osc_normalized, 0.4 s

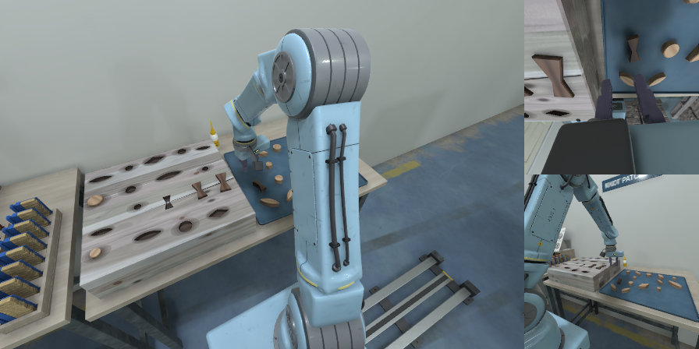R 510 -50 129, 1 0 -100, 17 -98 0, 29. Base. Camera 12 148 629, 63 -32 -71, -45 -89 0

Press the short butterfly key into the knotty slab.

[0.006, -0.185, -0.321, 0.005, 0.004, 0.060, 0.21, 0.000, 0.000, 0.000]
